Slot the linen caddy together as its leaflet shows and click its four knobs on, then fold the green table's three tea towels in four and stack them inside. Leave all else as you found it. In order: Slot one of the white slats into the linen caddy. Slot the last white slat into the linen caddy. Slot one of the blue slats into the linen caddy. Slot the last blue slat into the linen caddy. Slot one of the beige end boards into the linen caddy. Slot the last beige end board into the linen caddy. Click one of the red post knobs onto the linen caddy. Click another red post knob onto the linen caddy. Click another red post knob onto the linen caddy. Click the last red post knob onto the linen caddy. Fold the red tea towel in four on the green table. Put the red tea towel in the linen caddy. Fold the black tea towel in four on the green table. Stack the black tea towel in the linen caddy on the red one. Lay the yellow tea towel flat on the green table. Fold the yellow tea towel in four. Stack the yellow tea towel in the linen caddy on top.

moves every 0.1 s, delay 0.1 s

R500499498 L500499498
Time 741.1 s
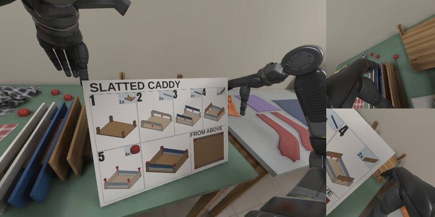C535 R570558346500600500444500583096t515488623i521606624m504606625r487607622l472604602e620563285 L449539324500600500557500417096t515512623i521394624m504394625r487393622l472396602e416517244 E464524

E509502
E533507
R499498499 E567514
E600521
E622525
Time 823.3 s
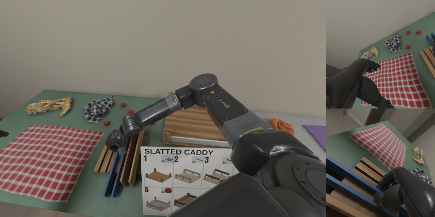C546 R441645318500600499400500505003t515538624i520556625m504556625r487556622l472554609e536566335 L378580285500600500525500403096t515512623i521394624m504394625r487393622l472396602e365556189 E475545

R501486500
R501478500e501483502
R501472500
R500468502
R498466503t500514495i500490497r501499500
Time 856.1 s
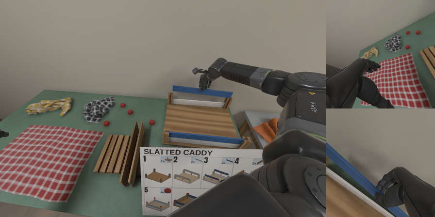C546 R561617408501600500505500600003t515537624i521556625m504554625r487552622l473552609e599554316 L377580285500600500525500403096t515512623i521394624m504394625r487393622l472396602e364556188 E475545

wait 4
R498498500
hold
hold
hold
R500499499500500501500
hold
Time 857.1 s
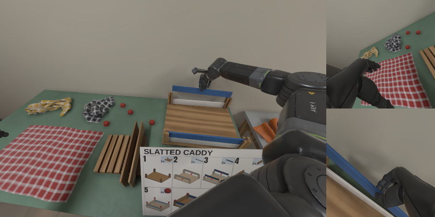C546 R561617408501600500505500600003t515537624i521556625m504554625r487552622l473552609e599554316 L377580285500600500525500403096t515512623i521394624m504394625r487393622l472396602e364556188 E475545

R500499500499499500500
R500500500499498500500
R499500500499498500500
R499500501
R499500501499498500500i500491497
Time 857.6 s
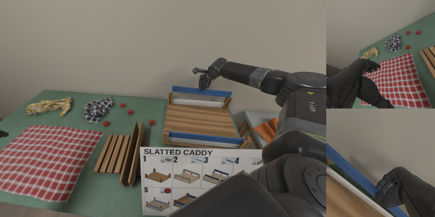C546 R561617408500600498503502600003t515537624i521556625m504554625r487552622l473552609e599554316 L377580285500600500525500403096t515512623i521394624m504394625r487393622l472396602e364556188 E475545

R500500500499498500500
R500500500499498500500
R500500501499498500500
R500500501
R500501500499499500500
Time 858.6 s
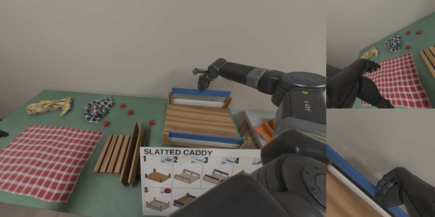C546 R561620409500600495498505600003t515537624i522556625m504554625r487552622l473552609e597555318 L377580285500600500525500403096t515512623i521394624m504394625r487393622l472396602e364556188 E475545

R500501499
hold
R500499499
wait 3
Rt498515495r501497498
R501499499
hold
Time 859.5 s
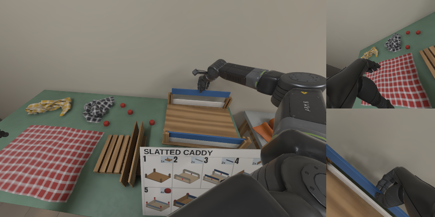C546 R561621409500600495498505600003t515537624i522556625m504554625r487552622l473552609e597556318 L377580285500600500525500403096t515512623i521394624m504394625r487393622l472396602e364556188 E475545

R501500500
R500501500
R500502499
R500502499
R500502499
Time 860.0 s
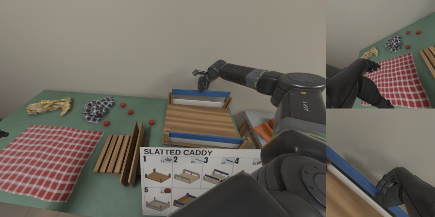C546 R561622409500600495498505600003t515537624i522556625m504554625r488552622l473552609e596556318 L377580285500600500525500403096t515512623i521394624m504394625r487393622l472396602e364556188 E475545

R500502499
R500502499
R500501499e500497500
R500501499
R500501499i499490496m500496498r500499499
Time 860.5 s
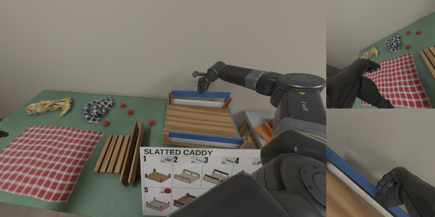C546 R561624409500600495498505600003t515537624i522556625m504554625r488551622l473552609e596556318 L377580285500600500525500403096t515512623i521394624m504394625r487393622l472396602e364556188 E475545

R500502499
R500501499
R500500499
R500500499
hold
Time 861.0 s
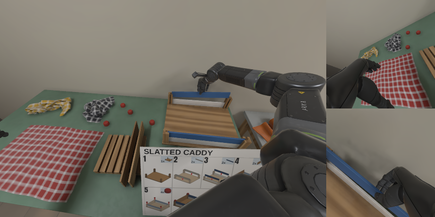C546 R561625409500600495498505600003t515537624i522556625m504554625r488552621l473552609e596556318 L377580285500600500525500403096t515512623i521394624m504394625r487393622l472396602e364556188 E475545

hold
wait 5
R500499499500501501500
R499499499r500499500
hold
R500498499501500501500
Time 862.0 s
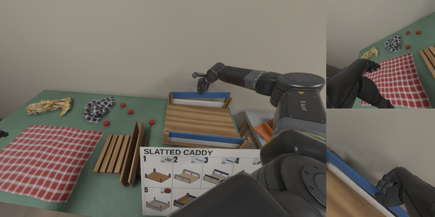C546 R561625409499600495499505600003t515537624i522556625m504554625r488552621l473552609e596556318 L377580285500600500525500403096t515512623i521394624m504394625r487393622l472396602e364556188 E475545

hold
R500498499500500502500
hold
R500499499500500502500
hold
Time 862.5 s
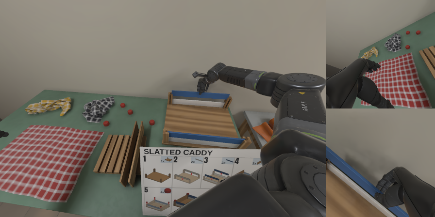C546 R560625409497600496499504600003t515537624i522556625m504554625r488552622l473552609e596556318 L377580285500600500525500403096t515512623i521394624m504394625r487393622l472396602e364556188 E475545

R500498499501500501500
R500498499501500501500
R500498499500500502500
hold
hold
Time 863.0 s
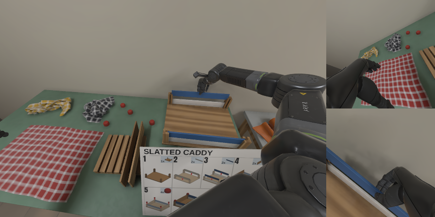C546 R560625409495600496499504600003t515537624i522556625m504554625r488552622l473552609e597557318 L377580285500600500525500403096t515512623i521394624m504394625r487393622l472396602e364556188 E475545

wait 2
R500499499
R500500499
R500501499
R500502499
R500503499t499516495
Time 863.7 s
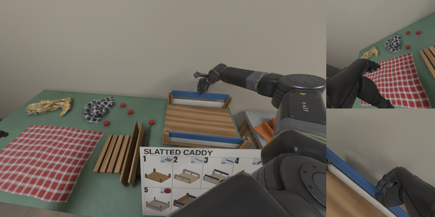C546 R561626409494600496499504600003t515537624i522556625m504554625r488552622l473552609e597557318 L377580285500600500525500403096t515512623i521394624m504394625r487393622l472396602e364556188 E475545

R500504499
R499504499
R499504499
R499504499
R499504499
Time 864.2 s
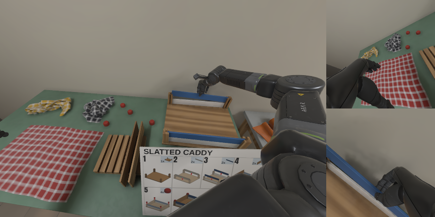C546 R561628409494600496499504600003t515537625i522556625m504554625r488552622l473552609e597558318 L377580285500600500525500403096t515512623i521394624m504394625r487393622l472396602e364556188 E475545

R498503499
R499504499
R499505499
R499505499
R499504499t500516494i499489495
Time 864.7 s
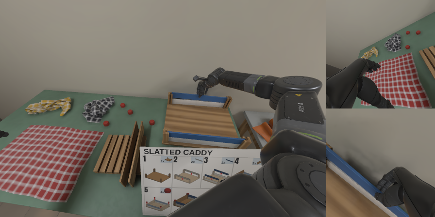C546 R561631409494600496499504600003t515537625i522556625m504554625r488552622l473552609e596559318 L377580285500600500525500403096t515512623i521394624m504394625r487393622l472396602e364556188 E475545

R500504499
R500504499
R500504499
R500505499
R500498499
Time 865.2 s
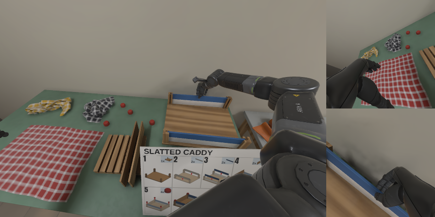C546 R560633409494600496499504600003t515537625i522555625m504554625r488552622l473552609e596559319 L377580285500600500525500403096t515512623i521394624m504394625r487393622l472396602e364556188 E475545

hold
hold
hold
hold
hold
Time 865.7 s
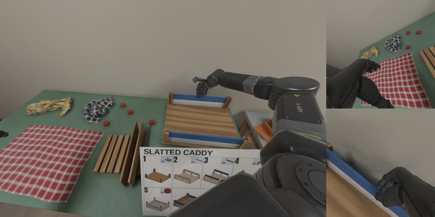C546 R560633409494600496499504600003t515537625i522556625m504554625r488552622l473552609e596559318 L377580285500600500525500403096t515512623i521394624m504394625r487393622l472396602e364556188 E475545

R500499499t500508497i499494498m500498499r500499500
Rt500499500i500499500m500499500r500499500
Ri500501500m500501500r500501500l500501500
Rt500499500i500502500m500502500r500502500l500502500
Rt500499500i500502500m500503500r500503500l500503500
Rt500498500i500503500m500503500r500504500l500504500
Rt500496500i500503500m500504500r500504500l500504500
Rm500504500r500505500l500506500
Rt500498500r500506500l500507500
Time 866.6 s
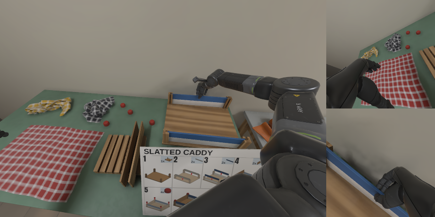C546 R560633409494600496499504600011t515533625i522560625m504558625r488557622l473557609e596559318 L377580285500600500525500403096t515512623i521394624m504394625r487393622l472396602e364556188 E475545

Rl500506500
Rm500501500
Rt500501499i499501500
hold
Rt500501500
hold
R500495500
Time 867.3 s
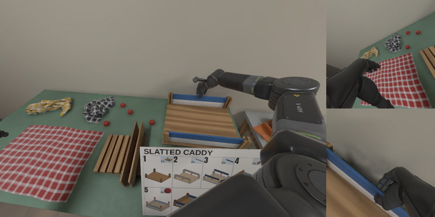C546 R560633409494600496499504600015t515532624i521562625m504562625r488563622l472564609e596559318 L377580285500600500525500403096t515512623i521394624m504394625r487393622l472396602e364556188 E475545

R500487499
R499478498501499500500
R497470497501497500500
R487469493501494499500
R474474487502492497500
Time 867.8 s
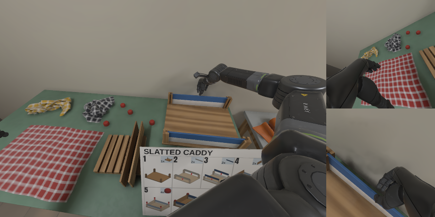C546 R560623408494600497496503600015t515532625i521562625m504562625r488563622l472564609e598557317 L377580285500600500525500403096t515512623i521394624m504394625r487393622l472396602e364556188 E475545

R464480482502490497500
R460484480502490497500
R460488479501490497500e496493503 Le500501500
R459490479499488499500e493494506
R459491480497487500500e491496507
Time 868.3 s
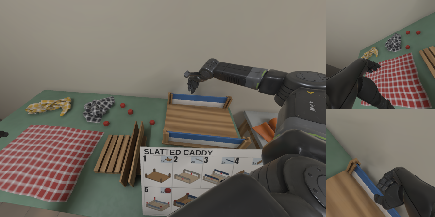C546 R541614399500600500479500598015t515532625i521562625m504562625r488563622l472564609e598554317 L377580285500600500525500403096t515512623i521394624m504394625r487393622l472396602e364556188 E475545

R460491481497487500500e488496509
R459491481497487499500e485495511
R459492480497487499500e484494511
R459493480497487500500
R459493479497487500500
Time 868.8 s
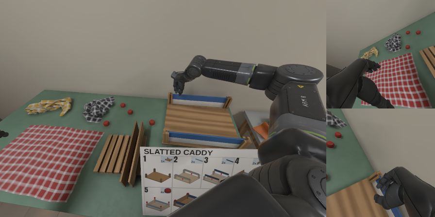C546 R519611389502600494456506590015t515532625i521562625m504562625r488563622l472564609e592551322 L377580285500600500525500403096t515512623i521394624m504394625r487393622l472396602e364556188 E475545

R459494479497487500500
R460494478497487500500
R462495477497487500500
R462496476497487500500e479497510
R462497474497487499500e477496510
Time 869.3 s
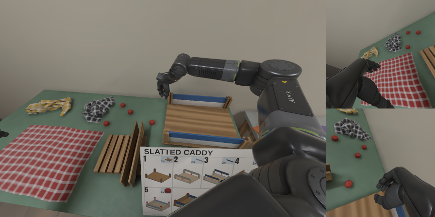C546 R497608378504599490436511576015t515532625i521562625m504562625r488563622l472564609e582551327 L377580285500600500525500403096t515512623i521394624m504394625r487393622l472396602e364556188 E475545

R465498473497486499500e477496509
R466499471496485498500
R468499470497484497500
R467499469497484497500
R468501469497484497500
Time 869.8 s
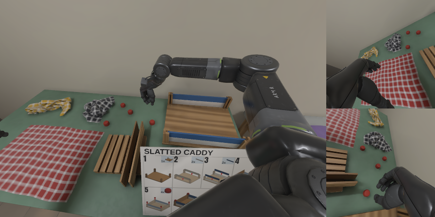C546 R479607363512598486418518555015t515532625i521562625m504562625r488563622l472564609e569549332 L377580285500600500525500403096t515512623i521394624m504394625r487393622l472396602e364556188 E475545

R468502468497484496500e469498506
R469503465497484496500e468498505
R472503464497484496500e467501504
R475503464496483496500e471501502
R480504464496483496500
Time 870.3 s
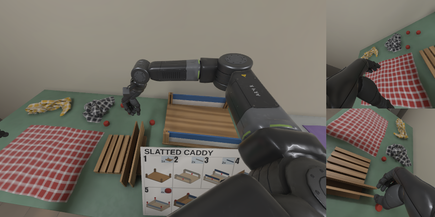C546 R463609346523596486408527528015t515532625i521562625m504562625r488563622l472564609e553549336 L377580285500600500525500403096t515512623i521394624m504394625r487393622l472396602e365556188 E475545

R484505465497484497500
R490509464498486498500
R496515463498491498500
R500520464499495499500
R503523469
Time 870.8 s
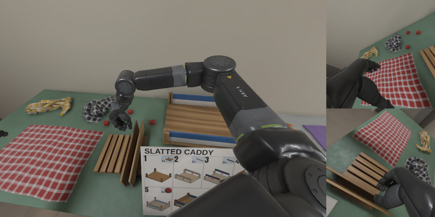C546 R456615327532594488405532504015t515532625i521562625m504562625r488563622l472564609e542551336 L377580285500600500525500403096t515512623i521394624m504394625r487393622l472396602e365556189 E475545

R504521476500499501500e499507500
R505517482
R504510489500499500500
R503505494
hold
